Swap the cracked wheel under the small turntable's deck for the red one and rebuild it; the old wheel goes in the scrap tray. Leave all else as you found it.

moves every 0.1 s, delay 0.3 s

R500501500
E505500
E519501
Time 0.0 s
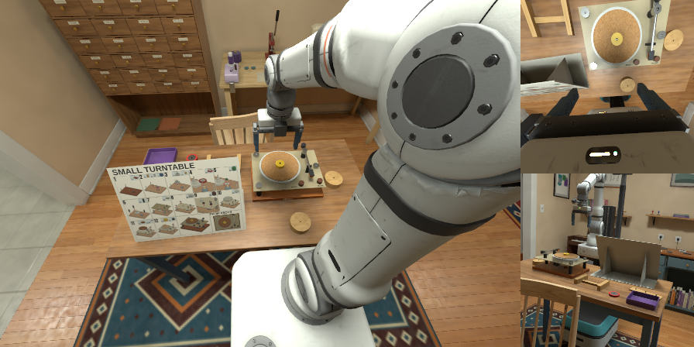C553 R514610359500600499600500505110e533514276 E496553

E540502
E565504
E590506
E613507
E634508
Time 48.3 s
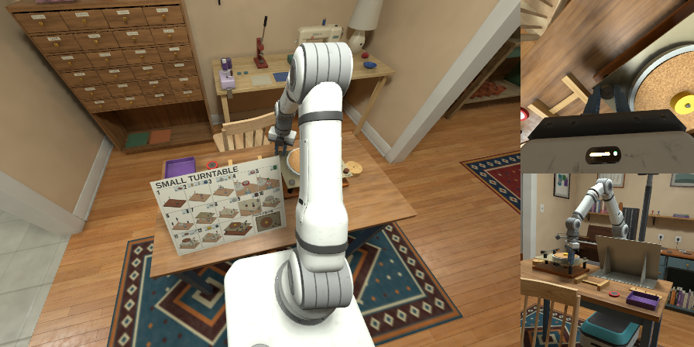C551 R526664410500600500599500486024e528542342 E489551

R500501497499437500500
R501501497500437499500
R501501497500437499500
R501501498500437499500
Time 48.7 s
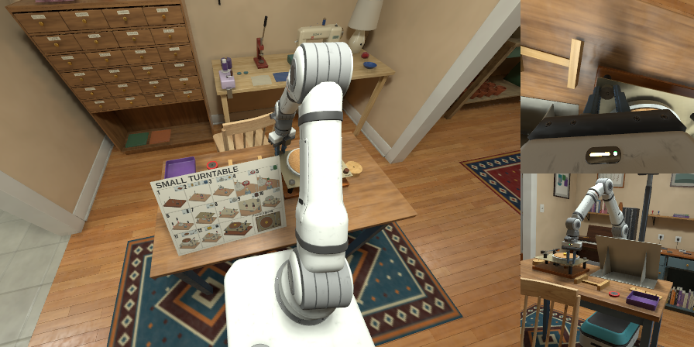C551 R525664410500600500580500560024e528542342 E489551

R501501498500451499500
R501501498500475499500
R501501499500492499500
hold
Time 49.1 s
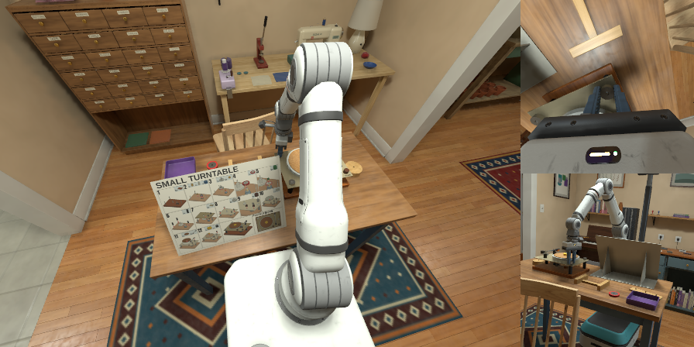C551 R525664410499600500498500600024e528542342 E489551

hold
R501500499500479500500
R501500499500459500500
R501500499500450499500
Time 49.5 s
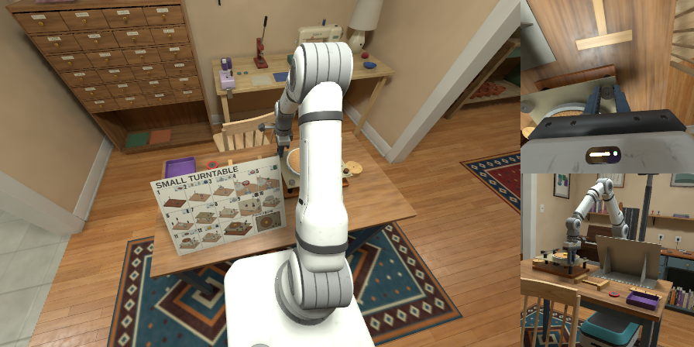C551 R525664410500600500491500600024e528542342 E489551

R501499499500449499500
R501499499500448500500
R501499500500452500500
R501500500500470500500
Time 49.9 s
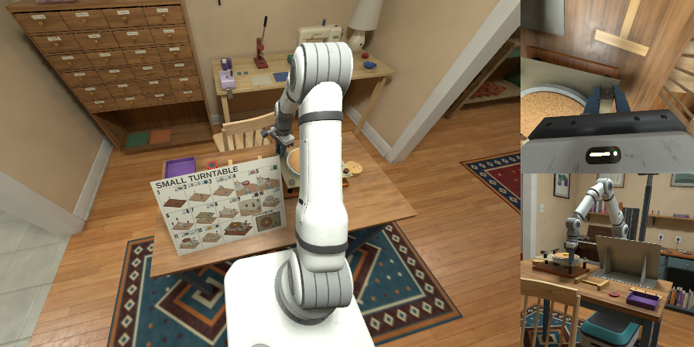C551 R525664409500600499433500574024e528542342 E489551

R500500500500488500500
hold
hold
R500493500
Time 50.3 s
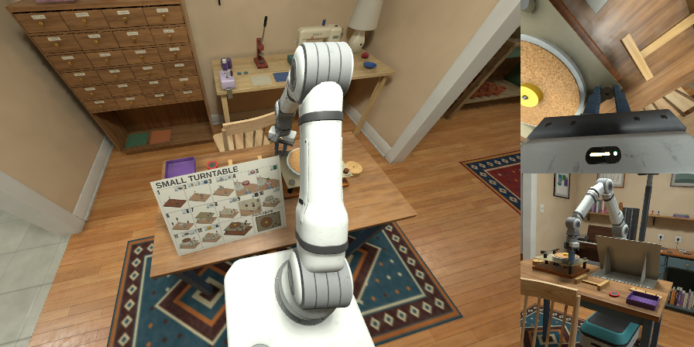C551 R526663409500600499407500537024e528542342 E489551

R500485500501502500500
R500480501501506500500
R499482503500513500500
R496491508499527500500
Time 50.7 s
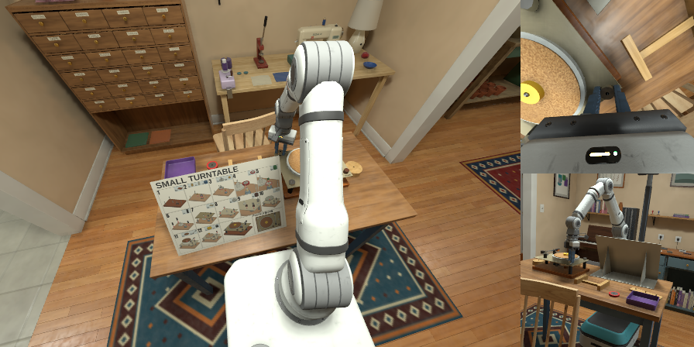C551 R526661409500600499407500537024e528541341 E489551

R495500512499540500500
R494507515500551500500
R493510516500557500500
R493511517500560500500
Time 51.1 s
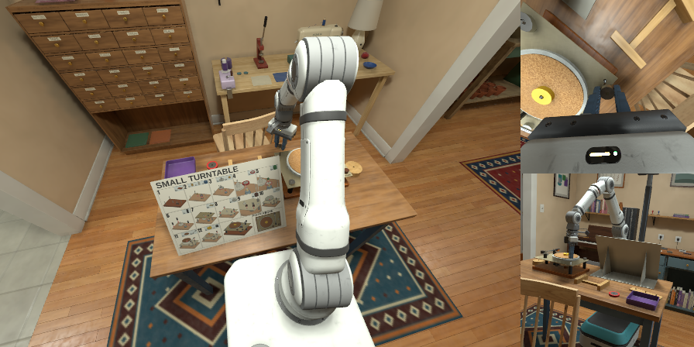C551 R524655413500600499427500568024e528540340 E489551

R493510517500560500500
R493510517500560500500
R492510517501560500500
R492511517501561500500
